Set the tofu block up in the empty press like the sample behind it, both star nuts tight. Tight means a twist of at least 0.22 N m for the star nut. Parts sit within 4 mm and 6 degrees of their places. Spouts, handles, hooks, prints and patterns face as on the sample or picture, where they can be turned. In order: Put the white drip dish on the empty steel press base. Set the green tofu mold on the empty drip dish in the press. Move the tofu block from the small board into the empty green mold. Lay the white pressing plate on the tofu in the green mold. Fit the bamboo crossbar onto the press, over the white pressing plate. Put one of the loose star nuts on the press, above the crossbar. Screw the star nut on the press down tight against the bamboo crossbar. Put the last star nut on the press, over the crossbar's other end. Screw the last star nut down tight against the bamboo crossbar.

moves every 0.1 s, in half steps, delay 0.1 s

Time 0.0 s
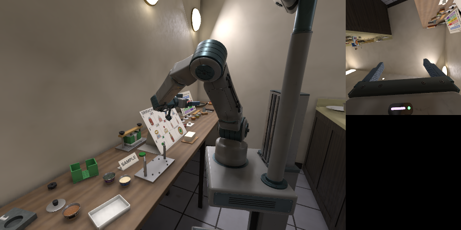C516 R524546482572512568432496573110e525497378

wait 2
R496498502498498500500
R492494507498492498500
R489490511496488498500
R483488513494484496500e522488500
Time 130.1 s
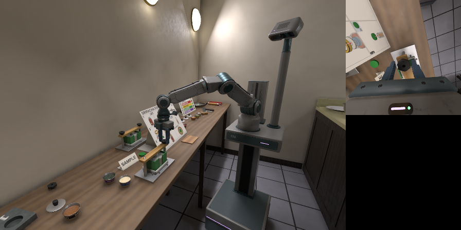C516 R485601461500600500580500440043e569521479

R500500500500402500500
R500500500500390500500
R500498500500386500500
R500498500500386500500
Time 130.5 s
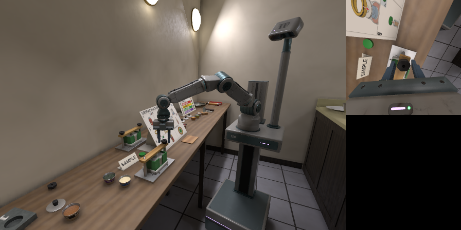C516 R485601461500600500599500511043e567519484

R500500500500386500500
R500500500500384500500
R500500500498384500500
R500500500498386500500
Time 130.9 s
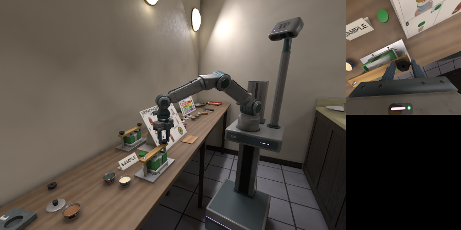C516 R485601461500600500559500581043e565518488

R500500500500386500500
R500500500500386502500
R500500500500384500500
R502500500500384500500
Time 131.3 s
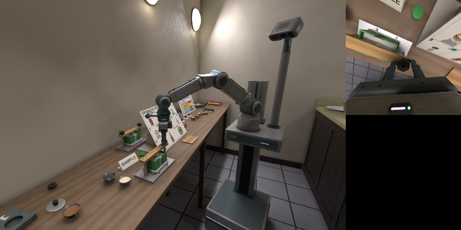C516 R485601461499600500480500598043e563517493

R500500500500386500500
R500498500500386500500
R500498500500386500500
R500500500500386500500
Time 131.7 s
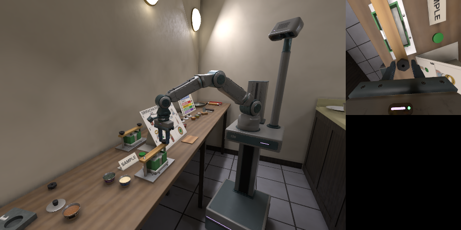C516 R485601461500600500414500551043e561517498

R502500500500384500500
R502500500500384500500
R500500500500386500500
R500500500500386500500
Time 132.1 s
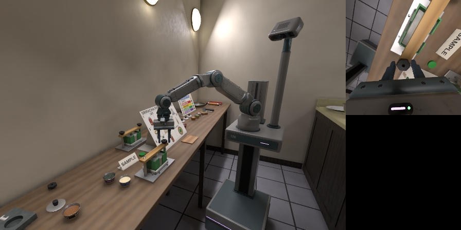C516 R485601461500600500404500471043e559517502

R500500500498386500500
R500500500498386500500
R500500500500394500500
R500500498500408500500
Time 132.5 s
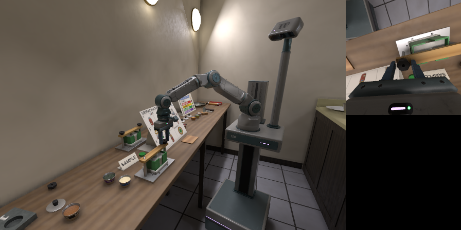C516 R485601461500600500454500411043e557518507

R500500500500444500500
R500500500500478500500
hold
hold
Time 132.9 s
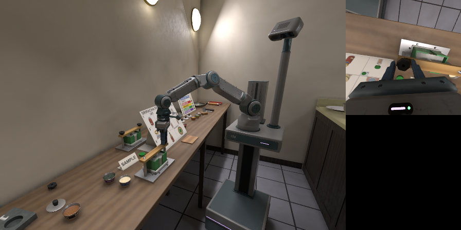C516 R485601461500600500479500402043e556519508

R500500500500502500474
R500500500500504500500
R500500500500522500500
R500500500498546502500
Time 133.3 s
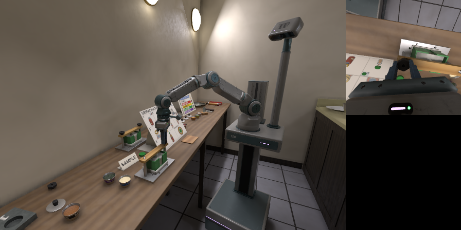C516 R485601461500600500472500404030e556519508

R500500500500578500500
R500500500500602500500
R500500500500612500500
R500500500500614500500
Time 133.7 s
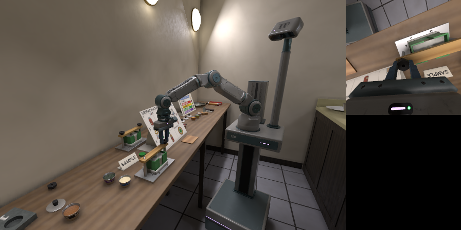C516 R485601461500600500419500441030e558517504

R500500500500616500500
R500500500500616500500
R500500500500614500500
R500500500500614500500
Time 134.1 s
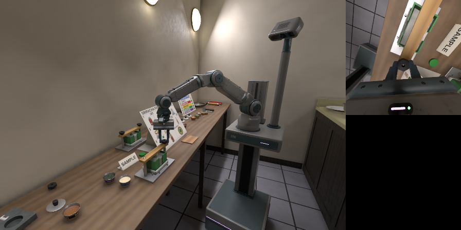C516 R485601461499600500402499520030e560516499

R500500500500616500500
R500500500500616500500
R500500500500614498500
R500500500500610498500
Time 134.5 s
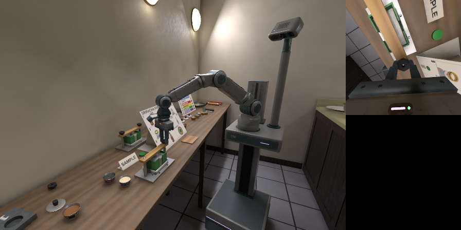C516 R485601461499600500449500586030e563516495

R500500500500584498500
R500500500500556498500
R500500500500542498500
R500500500500538500500
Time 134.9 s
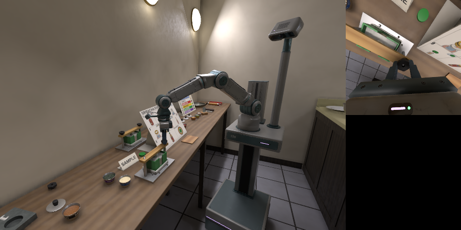C516 R485601461499600500495500600030e564517492

R500500500500538500500
R500500500500538500500
R500500500500538498500
R500500500500538498500
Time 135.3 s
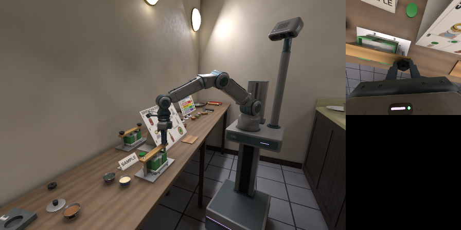C516 R485601461500600500522500597030e565517490

R500500500500538500500
R500500500500538500500
R500500500500538500500
R500500500500538500500
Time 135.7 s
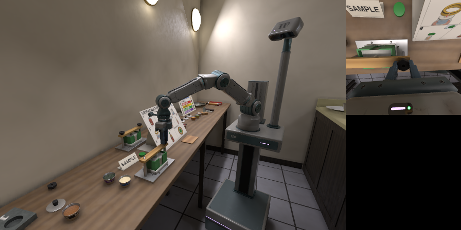C516 R485601461500600500548500588030e565518488

R500500502500538500500
R500500502500536500500
R500500502500536500500
R500500500500538500500
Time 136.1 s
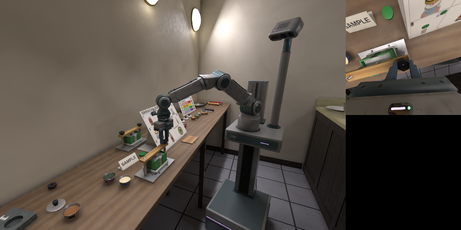C516 R485601461500600500570500572030e566518487

R500500500500538500500
R500500500500544500500
R500500502500568500500
R500500502500594500500
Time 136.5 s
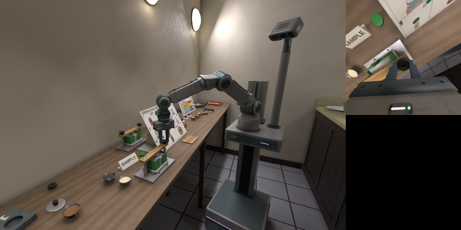C516 R485601461500600500591500542030e567519485

R500500502500594500500
R500500502500580500500
R500500502500562500500
R500500502500548500500
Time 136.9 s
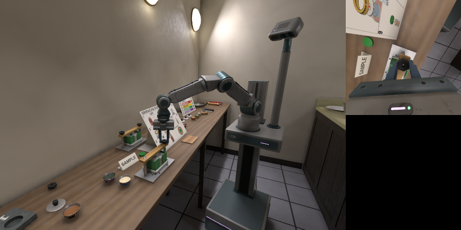C516 R485601461499600500599500485030e568520482

R500500502500534500500
R500500502500524500500
R500500502500514500500
hold
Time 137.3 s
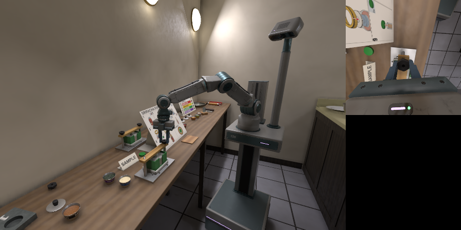C516 R485601461499600500595500468030e568520481

hold
R500500500500502500514
hold
R500500500
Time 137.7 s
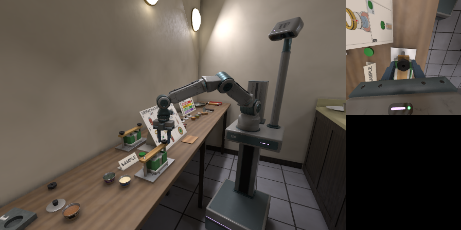C516 R485601461499600500594500467044e568520481

hold
R500498500
R500486500
R500472502
R501450514500496504500
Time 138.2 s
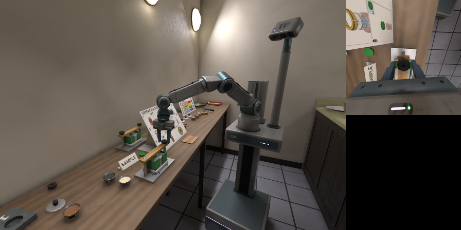C516 R485600461499600500594500467044e569519481

R500434532499492508500
R502436562499486514500
R504450588497482520503
R503460600498480524500
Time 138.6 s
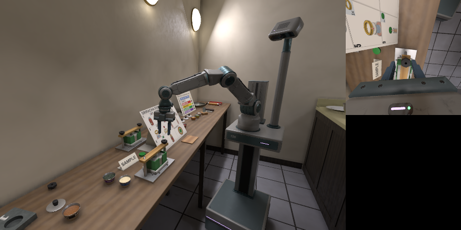C516 R485588470492600499596507474044e576506487

R503460600498480526500
R503462594500482524500
R504466584499484520504
R502476562499488514500
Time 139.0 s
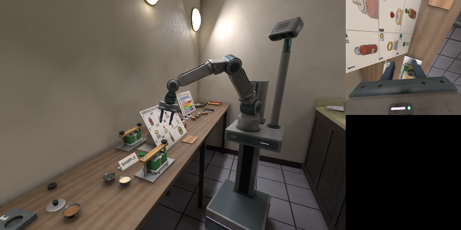C516 R486580491475597495596524487051e585493499

R501486540501492510500
R499494516
R500498504
R500500500500500500500
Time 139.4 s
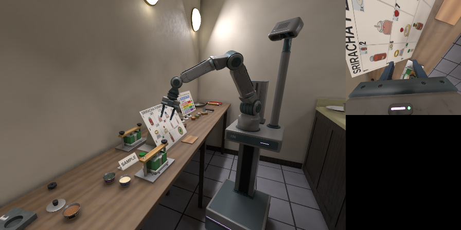C516 R486577498469595494595530492051e587490502

R500500500
B501500501
B509500511
B524501528
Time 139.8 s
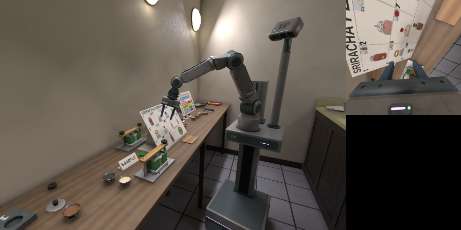C516 R486577497469595493595530492051e586490501

R498502494 B537501545
R499504488 B540502548
B532501538
B517501519
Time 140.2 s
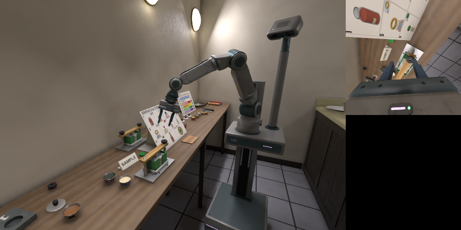C516 R485577463470595490595530505051e584490481

R499496510 B506500502
R499498508 B505500496
B512500497
B520500498
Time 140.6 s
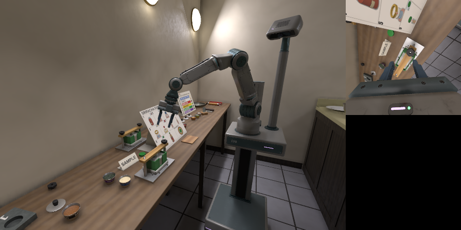C516 R484577461470595489595530505051e582490478

B527500499
B532500499
B538500499
B543500499
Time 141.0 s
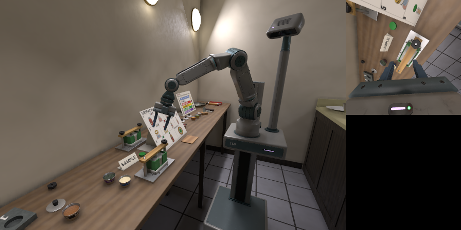C516 R477577450470595489595530504051e576490467

B548500499
B552500498
B557500498
B561500498
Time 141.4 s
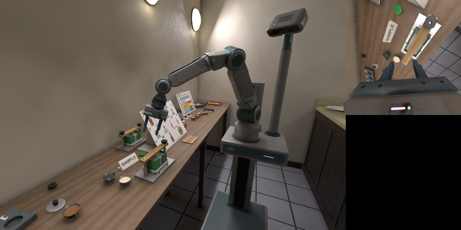C516 R467577432470595489595530504051e566490448

B564500498
B567500497
B570500497
B573500497
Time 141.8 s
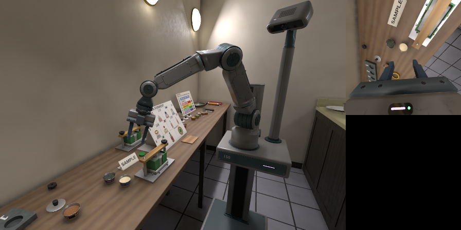C516 R453577408470595490595530503051e552490424

B575500497
B576500497
B576500497
B577500497
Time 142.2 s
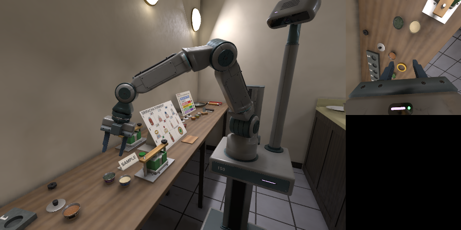C516 R436577381470595490595530503051e536490397

B577500497
B576500497
B574500498
B573500498
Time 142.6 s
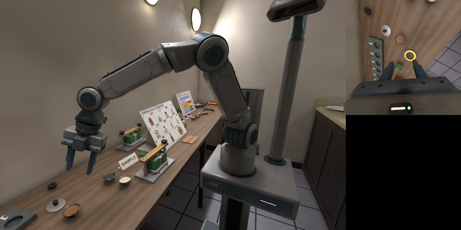C516 R420577355470595490595530502051e520490370

B571500498
B569500497
B565500497
B562500497
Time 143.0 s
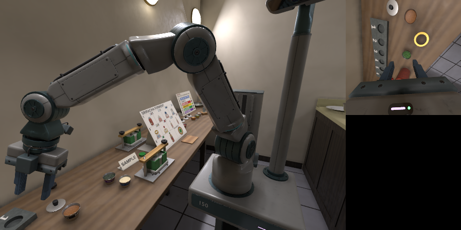C516 R405577331470595490595530501051e505490345

B558500498
B554500498
B549500499
B544500499
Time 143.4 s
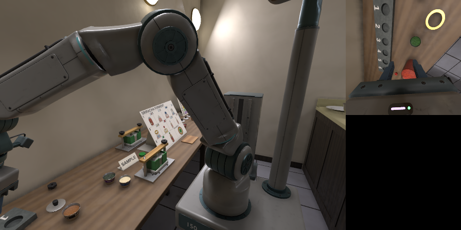C516 R393577312470595491595530501051e493490326

B539500499
B533500499
B527500499
B521500499
